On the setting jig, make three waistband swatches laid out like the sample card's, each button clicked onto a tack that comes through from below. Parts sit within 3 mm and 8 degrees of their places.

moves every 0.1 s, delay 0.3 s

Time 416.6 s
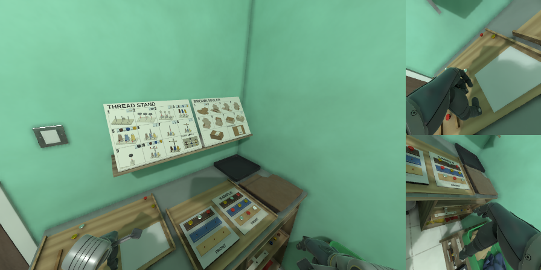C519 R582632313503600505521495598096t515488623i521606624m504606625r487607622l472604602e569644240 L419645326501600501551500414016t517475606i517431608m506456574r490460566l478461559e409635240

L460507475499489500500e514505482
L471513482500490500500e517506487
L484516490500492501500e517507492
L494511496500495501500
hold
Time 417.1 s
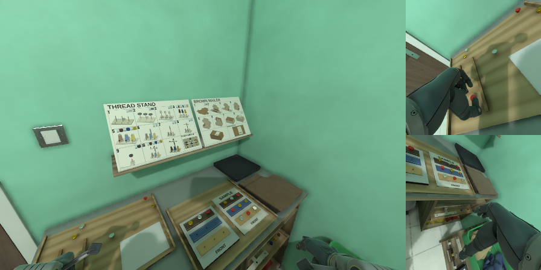C519 R582632313503600505521494598096t515488623i521606624m504606625r487607622l472604602e568644240 L395647311501600500568500427016t517475606i517431608m506456574r490460566l478461559e416639226

hold
hold
L500506498
L499512498e518506499
L500514499e522507502
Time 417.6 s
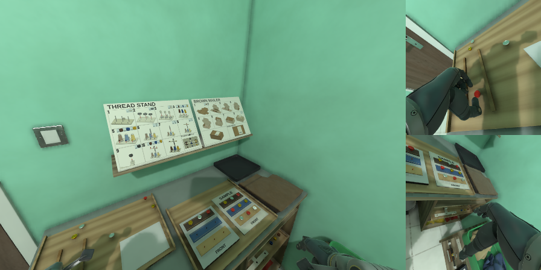C519 R582632313503600505521495598096t515488623i521606624m504606625r487607622l472604602e569644240 L390651308500600500574500432016t517475606i517431608m506456574r490460566l478461559e421641224

L500512499t501496500i501504500e521506503
L500508499t501495500i501505500e516504503
L500504499i501505500e510502503
Li500505500e505501502
Lt500498500i500505500
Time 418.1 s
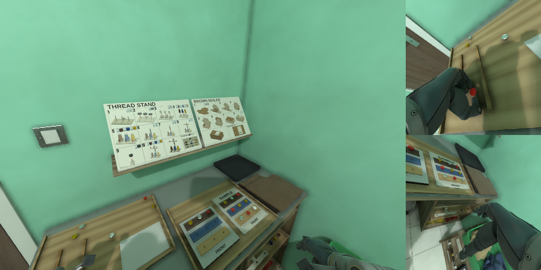C519 R582632313503600505521495598096t515488623i521606624m504606625r487607622l472604602e569644240 L390657308500600500574500432013t517473606i518433608m506456574r490460566l478461559e429643224

Lt500498500i500505500
Lt500501500i500501500
Lt500499499i500502499m500500499r500500499
Lt500496498i501505498m500500497r500500497l501500497
L501499498t500494497i501506497
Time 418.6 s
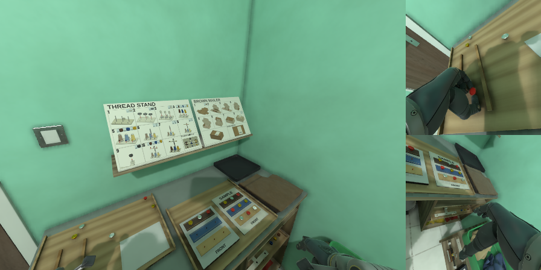C519 R582632313503600505521494598096t515488623i521606624m504606625r487607622l472604602e568644240 L390658308500600501574501432007t518470607i518438608m506456574r490460566l478461559e432644225

L501490499500502500500m500500497r500500497
L503480501500504500500t501495498i501506498m500500497r500500497l501499497
L514474505500507500500t500498500i500504500m500500497
L527474511500510499500t500499500i500503500m500500497r500500497l500500498
L538480516500511499500m500500497r500499498l500499498
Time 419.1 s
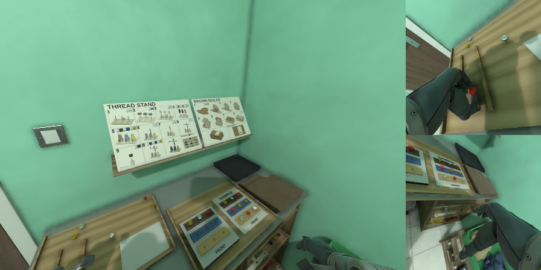C519 R582632313503600505521495598096t515488623i521606624m504606625r487607622l472604602e569644240 L390655308500600500572501431005t518468605i518439607m506456570r490460562l479461557e430644225

L544487518500512500500i501504498e482493515
L546493519500512500500l500499499e485494517
L547496520500512500500t500498499m500499499r500499499e489495520
L547498520500512500500i501505497m500499499e491495523
L547499519500512499500i501505498m500499498r500499498l500499499e492494525
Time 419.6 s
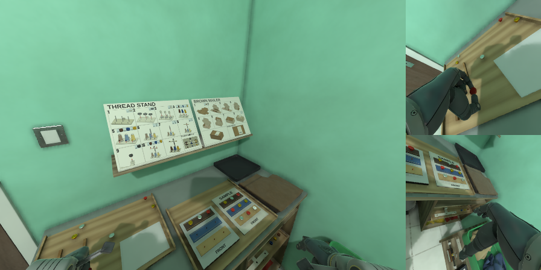C519 R582632313503600505521495598096t515488623i521606624m504606625r487607622l472604602e568644240 L408644316500600500557500418006t518468606i518439608m507456566r490459559l479459553e418640231

L547499519501512499500t500499499i500504498m500500499r499499499e493493527
L546499520501512500500
L546500520500512500500m500500501r500500501l500501501
L547500520500512499500i501504498
L547499519501512499500e503489534
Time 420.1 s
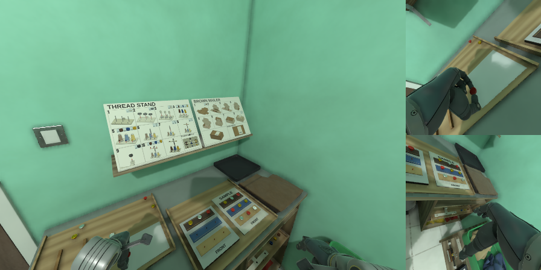C519 R582632313503600505521494598096t515488623i521606624m504606625r487607622l472604602e568644240 L432644326500600500539500408006t518468606i518439608m507455564r490458557l478458552e412636244

L546499519501512500500t500498499e505487534
L546499519501512500500t500497499i501505498r500499499l501499499e509487534
L546499519500512499500i501506497m500500499r500499498e513487533
L547500520500512499500t500496498m500500498l500499498e516486531
L546500520501511499500t500495498i501507497e518485529
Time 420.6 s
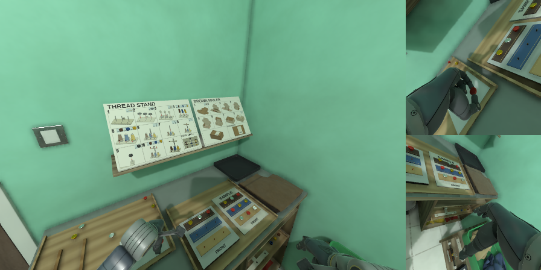C519 R582632313503600505521494598096t515488623i521606624m504606625r487607622l472604602e569643240 L459644338500600500516500401006t518468606i518439608m507455565r490458558l478459553e413630264

L544501518501511500500i501507497e518486526
L539503516501512500500e517489522
L527509511501511499500r499500499e511495511
L514513506500508499500t500494497
L505509502500505499500
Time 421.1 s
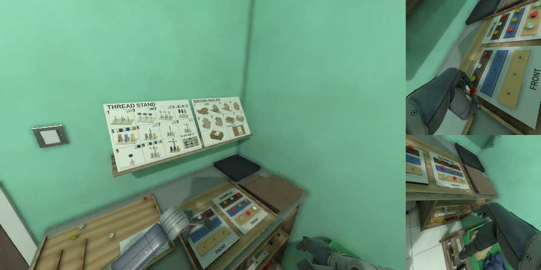C519 R582632312503600505521495598096t515488623i521606624m504606625r487607622l472604602e568644239 L487644350499600500491500400006t518468606i518440608m507455563r490457556l478458551e422622281

Lt500496498i501506498
L499500499501500500500t500498499i501504498
Lt500499499i500503498m500500501r500500501l501500501
L499499499r500500502l501501502
L499500499i501504498m500500502
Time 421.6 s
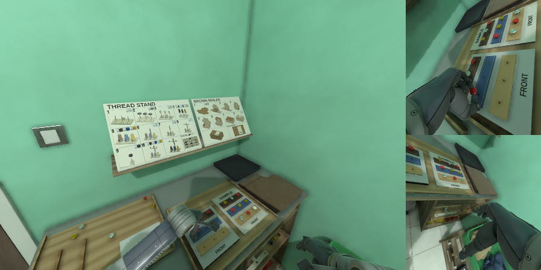C519 R582632312503600505521494598096t515488623i521606624m504606625r487607622l472604602e568644239 L493648352500600500481500402006t518468606i518439608m507455563r489457556l478458551e426621284

L498504499
L497508498
L497509498
L499508499i500503499
L499505500t500499500i500501500
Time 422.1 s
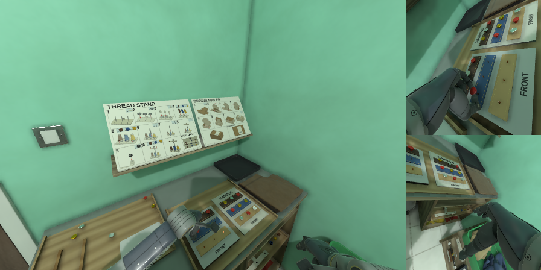C519 R582632312503600505521495598096t515488623i521606624m504606625r487607622l472604602e568644239 L493650352500600500481500402006t518468606i518439608m507455565r490458558l478459553e426621283

L500502499t500501500i500499500
Lt500502500i500498500
Lt500504500i500497500
L499500499t500505500i500496499
Lt499505500i499495499m500501504r500502503l500500502
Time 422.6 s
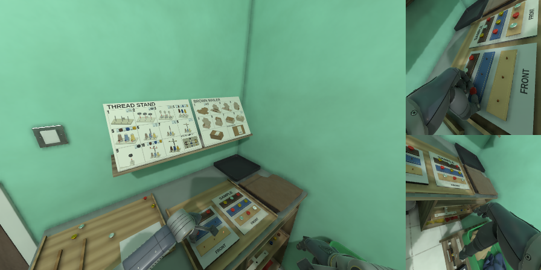C519 R582632312503600505521495598096t515488623i521606624m504606625r487607622l472604602e568643239 L492653352500600500481500402007t518469606i518437608m506455565r490457558l478459553e425623282

Lm500501505r500502504l500500503
L499498499t499501500m500501507r500500502l500500503
L498489499500498500500r500500502l500500503
L493480499500496500500m500500503r500500502
L477480499500494500500
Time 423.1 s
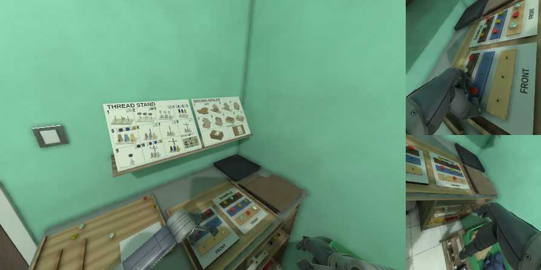C519 R582632312503600505521495598096t515488623i521606624m504606625r487607622l472604602e568643239 L492653352500600500481500402016t517475606i517432607m506456569r490459561l478459555e425623281

L460485499500491500500m500500501r500500502l500500501e482500491
L451491498500489500500r500500502e479503485
L447496498500489500500r500500502l501501501e480506481
L446499499500489500500e481507479
L447500499500489500500r500501501e483506480
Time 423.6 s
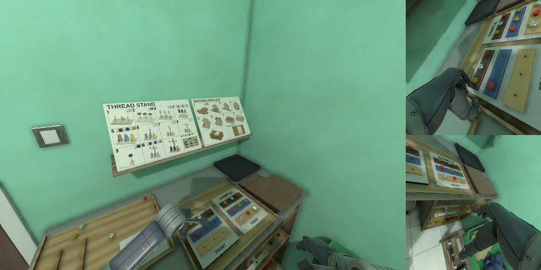C519 R582632312503600505521495598096t515488623i521606624m504606625r487607622l472604602e568644239 L480645352500600500493500400016t517475606i517431607m506457574r490459564l478459558e421622280

L447500498500489500500l500501501e485504480
L446500498500489501500e486503481
L446499499500490501500
L447499499500490500500l501500500
L447500498500489500500
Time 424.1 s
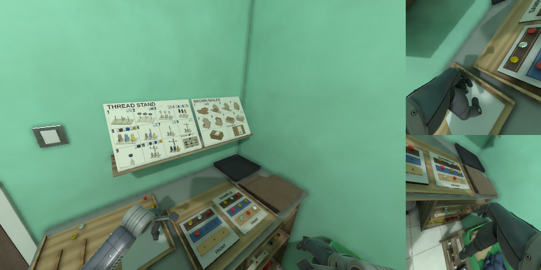C519 R582632312503600505521495598096t515488623i521606624m504606625r487607622l472604602e568644239 L450645352501600500514500401016t517475606i517431607m506457574r490460566l478461559e411626269

L447500498500489500500e489498488
L447500499500489500500e488496491
L446499499500489501500e490496493
L447499498500489501500e490495494
L447499498500489500500e490493495
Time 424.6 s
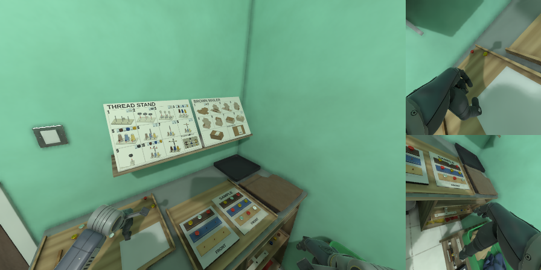C519 R582632313503600505521495598096t515488623i521606624m504606625r487607622l472604602e568644239 L420645352501600500534500406016t517475606i517431607m506457574r490460566l479461559e405627260

L447499499500489500500e491493497
L447499499500489501500e490492499
L447500498500489501500e490491500
L447500498500489500500e490490501
L450503499501490500500e491490503
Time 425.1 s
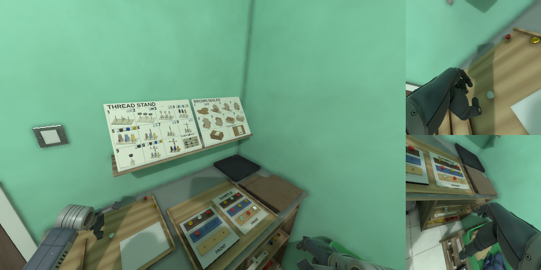C519 R582632313503600505521494598096t515488623i521606624m504606625r487607622l472604602e568644240 L390645351500600500553500415016t517475606i517431607m506457574r490460566l479461559e399624256

L455506499501490501500e494491504
L469512498500490501500
L484516499500492500500
L494510500
L499502499500499501500
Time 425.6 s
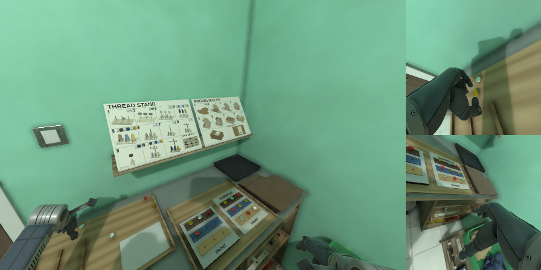C519 R582632313503600505521494598096t515488623i521606624m504606625r487607622l472604602e569644239 L362647351500600500569500428016t517475606i517431607m506457574r490460566l479461559e394618257

hold
hold
hold
hold
L502500500
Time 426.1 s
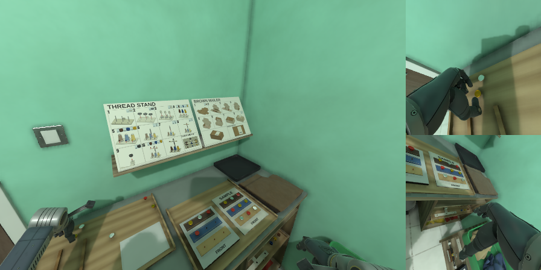C519 R582632312503600505521494598096t515488623i521606624m504606625r487607622l472604602e568644239 L359651351500600500573500432016t517475606i517431607m506457574r490460566l479461559e395618258

hold
L502499500
hold
hold
hold
L499505499
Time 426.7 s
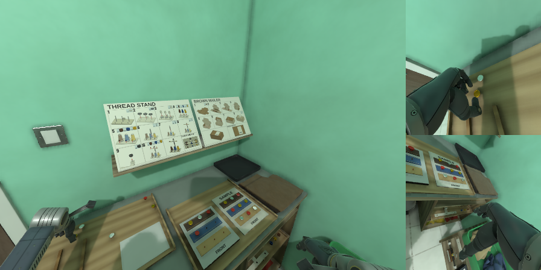C519 R582632313503600505521494598096t515488623i521606624m504606625r487607622l472604602e568644239 L360651351500600500573500432016t517475606i517431607m506457574r490460566l479461559e395619258

L499512498
L500514498
L500512499t501496500i501504500
L500507499t501495500
L501503499i500504501
Li500504501
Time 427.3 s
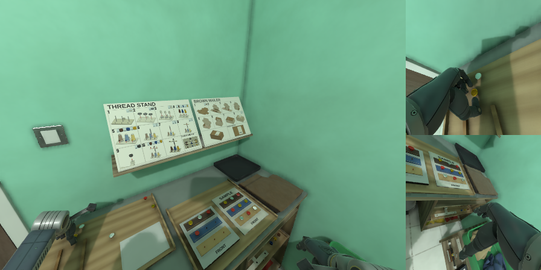C519 R582632313503600505521494598096t515488623i521606624m504606625r487607622l472604602e568644239 L360656351500600500573500432016t517475606i517431607m506457574r490460566l479461559e396620257

Li500504500
Lt500498500i501505500
Lt500497500i501505500
Lt500501500i500501500
L501501499t500498498i500503498m500500499r500499499l500500499
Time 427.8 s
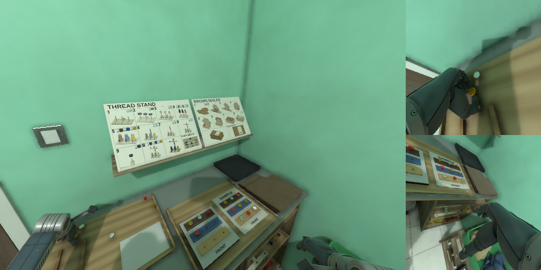C519 R582632313503600505521494598096t515488623i521606624m504606625r487607622l472604602e568644239 L359658351500600500573500432008t518470606i518437608m507457574r490460566l479461559e397621257

L501499499t501495497i501505497m500500497r500500497l500500497
L502489499500501500500t501494497i501506497
L505478499500503500500t500494498i501507498m500500497r500500497l501499497
L518472500500506500500m500500497r500500497e495495499
L533472502501509500500t500494498m500500497l501499498e497498499
